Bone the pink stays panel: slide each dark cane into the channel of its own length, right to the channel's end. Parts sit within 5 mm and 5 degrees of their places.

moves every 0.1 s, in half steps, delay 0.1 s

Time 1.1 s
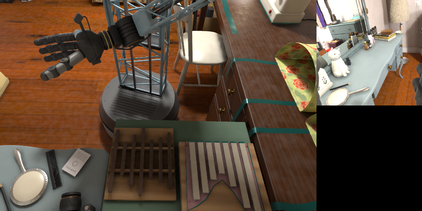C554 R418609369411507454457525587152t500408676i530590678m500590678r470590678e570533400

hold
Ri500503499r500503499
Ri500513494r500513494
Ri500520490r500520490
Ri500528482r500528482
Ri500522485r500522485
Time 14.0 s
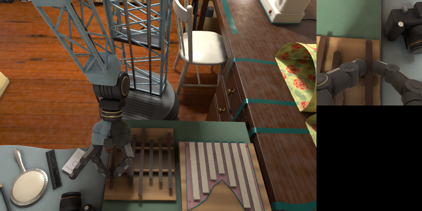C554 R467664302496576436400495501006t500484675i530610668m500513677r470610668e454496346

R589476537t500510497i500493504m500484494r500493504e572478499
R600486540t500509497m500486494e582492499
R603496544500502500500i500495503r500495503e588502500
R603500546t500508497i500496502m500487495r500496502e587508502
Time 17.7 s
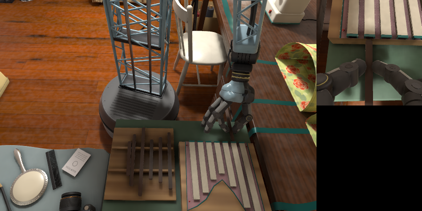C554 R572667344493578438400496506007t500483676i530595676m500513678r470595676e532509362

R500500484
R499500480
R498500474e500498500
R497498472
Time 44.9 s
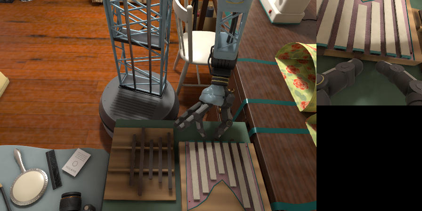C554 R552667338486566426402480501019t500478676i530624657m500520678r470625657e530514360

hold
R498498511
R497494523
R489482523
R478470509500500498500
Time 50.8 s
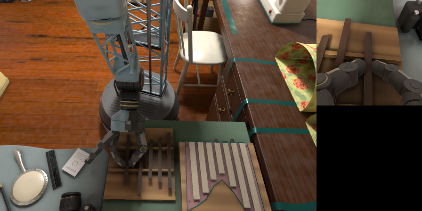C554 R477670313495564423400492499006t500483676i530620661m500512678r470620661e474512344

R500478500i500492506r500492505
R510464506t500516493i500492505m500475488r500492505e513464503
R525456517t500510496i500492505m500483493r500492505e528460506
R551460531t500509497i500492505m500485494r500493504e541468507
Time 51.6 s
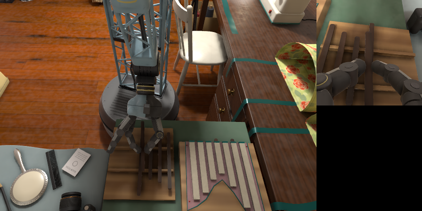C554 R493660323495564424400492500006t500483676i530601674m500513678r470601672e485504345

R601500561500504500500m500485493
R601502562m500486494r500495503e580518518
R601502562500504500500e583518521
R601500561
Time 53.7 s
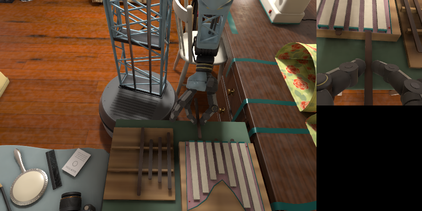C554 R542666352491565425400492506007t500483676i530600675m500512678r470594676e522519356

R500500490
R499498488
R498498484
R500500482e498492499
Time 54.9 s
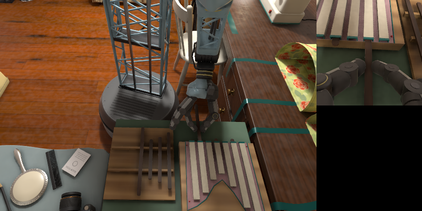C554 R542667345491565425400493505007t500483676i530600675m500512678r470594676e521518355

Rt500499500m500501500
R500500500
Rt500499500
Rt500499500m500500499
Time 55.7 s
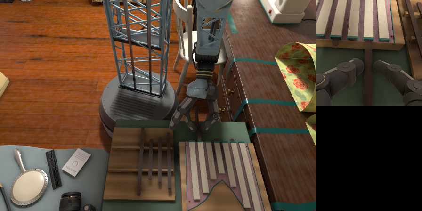C554 R542667345491565425400493505014t500479676i530601674m500517678r470596676e521518355

Rt500501500i500514490r500516489
Ri500512491r500514489
R499500504t500501500i500508494r500510492
R500496516r500507495
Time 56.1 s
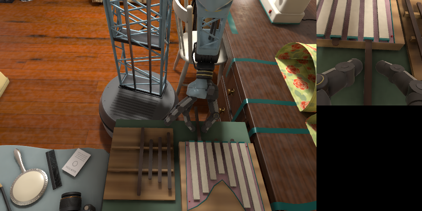C554 R542667345491565425400493505020t500477676i530622660m500521678r470619661e521518355

R500494537500498502500i500502498r500504497
R502496559501498506500
R502500580502498510500
R502504594503498514500i500502498r500501499
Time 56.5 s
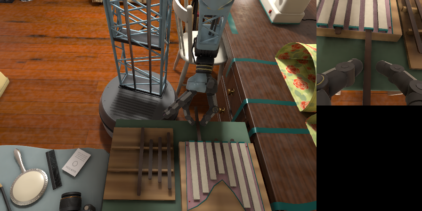C554 R542667352491565425401491504020t500477676i530623658m500521678r470624658e523518357

R502506602503496514500i500503497r500503497
R497508599503496512500r500503497
R490508587502498508500
R481510558r500503497
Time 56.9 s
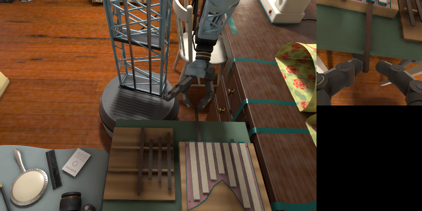C554 R542668373487566426402482501020t500477676i530622659m500521678r470623659e532524362

R470512532
R476508510
hold
R500500500
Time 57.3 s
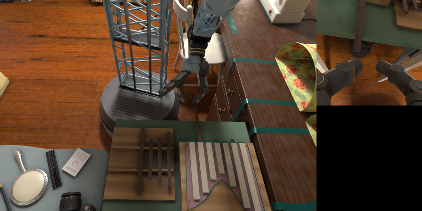C554 R538670379486566426402481502020t500477676i530622659m500521678r470622659e534530364

hold
hold
R502500491
R502500481498500500500
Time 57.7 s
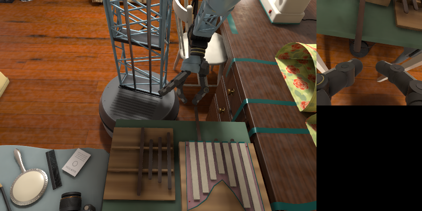C554 R538670379486566426402481502020t500477676i530622659m500521678r470622659e534530364

R502496473
R498492467
R498490457
R495490444
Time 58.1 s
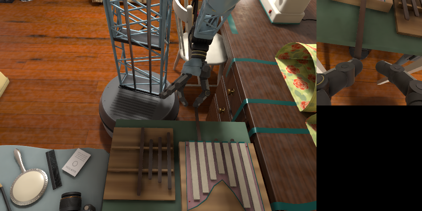C554 R538669374486565426402481502020t500477676i530622659m500521678r470622659e533528363

R498492429e475464483
R497494417e473458482
R498494414
R497496417
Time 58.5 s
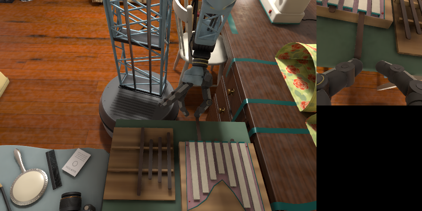C554 R538667359486565426402481502020t500477676i530622659m500521678r470622659e528521359

R499498424
R498498433
R499498445
R498498455
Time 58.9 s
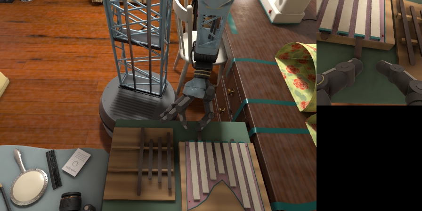C554 R537667344486565426402481502020t500477676i530622659m500521678r470622659e523516356

R500498465
R500498475
hold
R499500496
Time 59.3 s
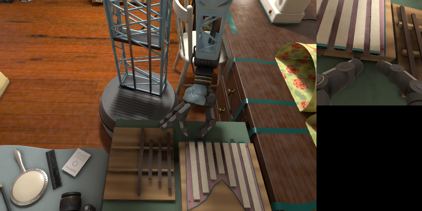C554 R537667338486566426402481502020t500477676i530622659m500521678r470622659e520514355

R499500496
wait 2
R498498511
R497494523
R489484521
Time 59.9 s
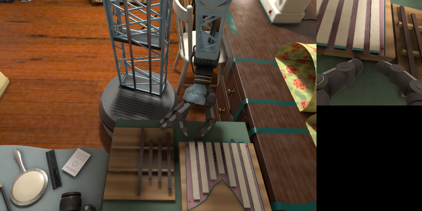C554 R537667339486566426402481502020t500477676i530622659m500521678r470622659e520514355

R473474506500500498500
R449472485499500496500
R428476472499500494500
R414484457499500494500
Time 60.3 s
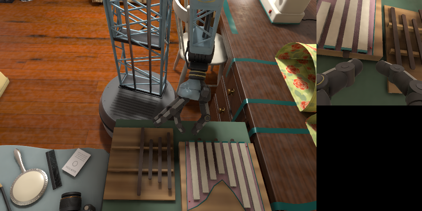C554 R532663340487566426402482502020t500477676i530622659m500521678r470622659e517510354

R406492448498500492500
R403498445498498492500
R402500443498498490500e417490479
R402500443498500492500e420488482
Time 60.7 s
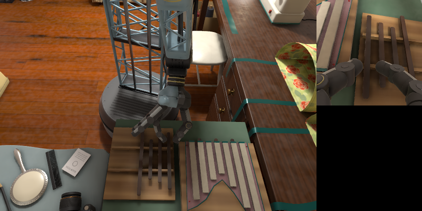C554 R512661329491565425401488501020t500477676i530622659m500521678r470622659e501506348

R405500446498500492500e418490484
R412498449496500493500e425490487
R422500455499498494500e428490490
R438498463499498496500e445492494
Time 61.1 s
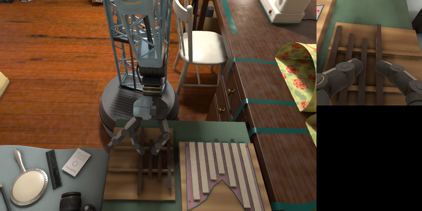C554 R496661320494565424400493501020t500477676i530622659m500521678r470622659e485504345

R455498474500500498500
R476498485
hold
hold
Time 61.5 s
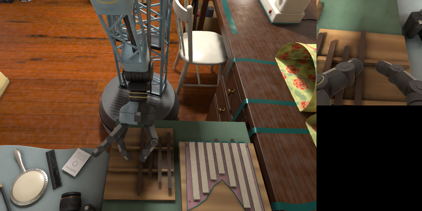C554 R486660314496564423400495501020t500477676i530622659m500521678r470622659e477503344

R500500502
hold
R500508502
R500522500
R498532500
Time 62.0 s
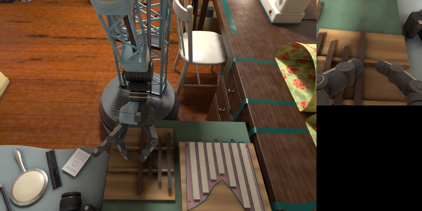C554 R486661314496564423400494501020t500477676i530622659m500521678r470622659e477503344

R496532499
R496522501
hold
R494502501500502500500
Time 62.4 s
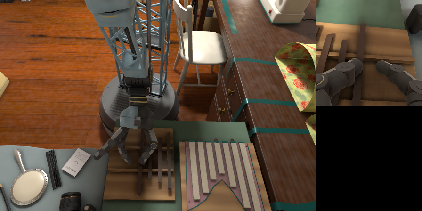C554 R485666314496564423400494501020t500477676i530622659m500521678r470622659e476509344

R484502502
R474502502
R467502500
R473502500
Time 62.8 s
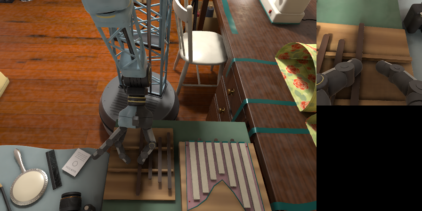C554 R483666314496564423400495501021t500477676i530622659m500521678r470622659e474509344

Rt500501500
R500500500
R510494500
R514492490
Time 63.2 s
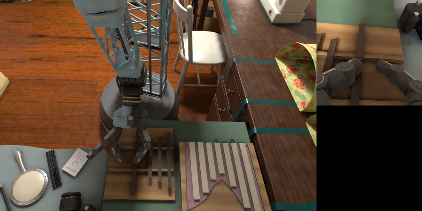C554 R480666314496564423400495501020t500477676i530622659m500521678r470622659e472509344

R513492476e517488502
R509494459
R508496447
R508496447
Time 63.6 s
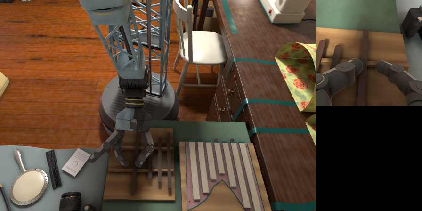C554 R483665310495564423400495501020t500478676i530622659m500521678r470622659e475507344

R508496455
R505498470
R503498485
hold
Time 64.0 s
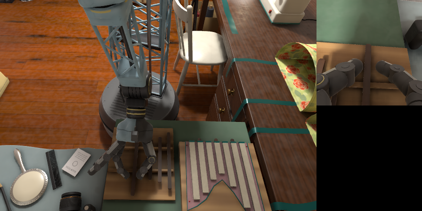C554 R484665301495564423400494502020t500478676i530622659m500521678r470622659e475505344

hold
hold
R500514500
R500526500
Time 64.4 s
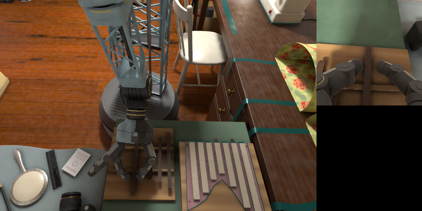C554 R484665300495564423400494502020t500478676i530622659m500521678r470622659e475505344

R502530500
R501522498
R500514500
hold
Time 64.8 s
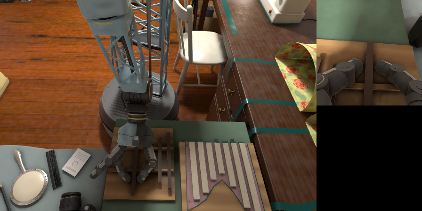C554 R484670300495564423400494501020t500478676i530622659m500521678r470622659e475510344

hold
Rt500504500i500503497m500496500r500502498
Rt500505500m500494500
Rt500505500
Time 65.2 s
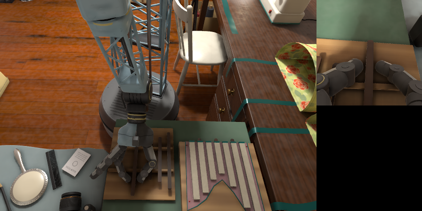C554 R485670300496564423400495501017t500478676i530622660m500519679r470622660e474511344

R498502500t500506500i500503497m500494500r500503497
Rt500506500m500494500
Rt500503500m500497500
Rt500507497i500502498m500489495r500502498
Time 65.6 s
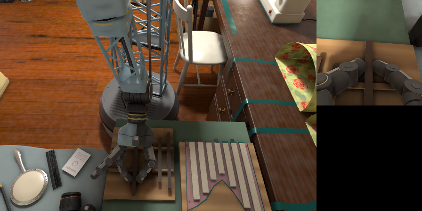C554 R485670300496564423400495501009t500482677i530621660m500515679r470621660e474511344

Rt500514494i500499501m500478489r500499501
Rt500519491i500495504m500471484r500495504
Rt500519491i500492506r500493506
R498494500t500520491i500492506m500471485r500492506e506490501
R498480500t500519491i500492506r500493505e509480502
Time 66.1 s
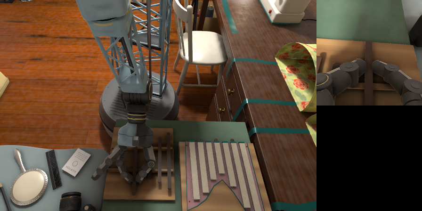C554 R484670300496564423400495501006t500484676i530616664m500513678r470616664e474511344

R507464504t500517493i500492505m500474488r500495503
R521454511t500511496m500482493r500498501
R544454520t500509497i500497502m500486495
R567466533i500496502m500485494
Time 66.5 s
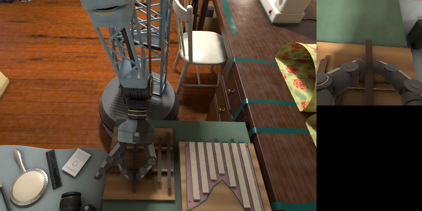C554 R485666301495564423400495501006t500484676i530607671m500513678r470606672e476505344

R591480544500502500500t500510496i500495503m500484493
R598490549i500497501e575502511
R602496550i500497501e577508513
R602500550t500509497m500485494e577510515
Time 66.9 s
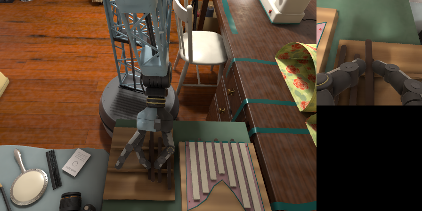C554 R502659309495564423400495502006t500483676i530602673m500513679r470603673e487501346

R603500552i500496502e576514517
R603500552500502500500i500495502e576510519
R603500552t500509496e575512521
R602500550e573512524
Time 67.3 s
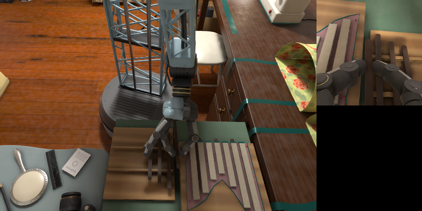C554 R522659319494564424400494503007t500483676i530598675m500513679r470603673e502503349

R602500550
R602500550500502500500
R602500550
R601500552
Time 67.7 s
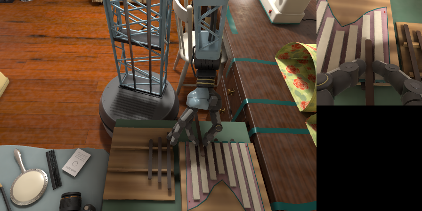C554 R543659329493564423400494504006t500483676i530595676m500513679r470603673e517506354

R600498548
R600498550
R595500547
R586500541
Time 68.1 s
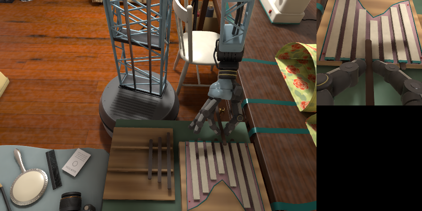C554 R561659337493564424400494505006t500483676i530595676m500513679r470603673e530510361

R569500533
R551498525501500498500
R531500517
R514500507
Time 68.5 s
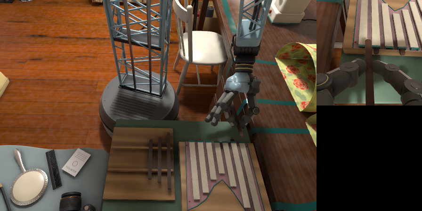C554 R577659345493564424400494505006t500483676i530595676m500513679r470603673e538512366

hold
R500498500
hold
hold
hold
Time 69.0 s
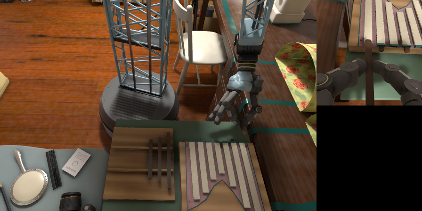C554 R580659347493565424400495505006t500483676i530595676m500513679r470603673e539513366

R500516500502502500500
R500532498504504499500
R500542498504506501500
R500538498504504499500
R500524498
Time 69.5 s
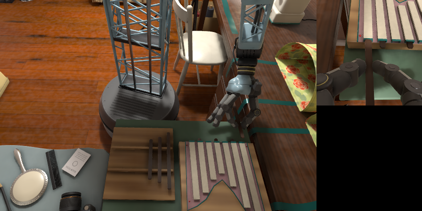C554 R580664346491566425400495507006t500483676i530595676m500513679r470603673e539517366

R499510494
R500500490500502500500
R499500488
R499498486
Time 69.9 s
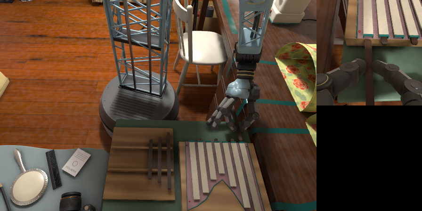C554 R580668345491567426400495508006t500483676i530595676m500513679r470603673e539520366

R498498484
R499498480
R500500475
R499500471e497494495
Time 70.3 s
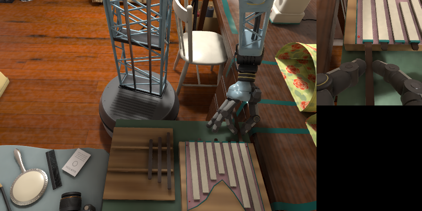C554 R580667342490567426400495509006t500483676i530595676m500513679r470603673e538519365

R498498474
R498498482
R499500494
hold
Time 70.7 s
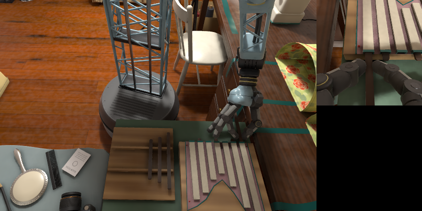C554 R580667337490567426400495509006t500483676i530595676m500513679r470603673e537519365

hold
hold
Rt500506498i500499500m500488495r500504498
Rt500502499i500499500m500496498r500501499
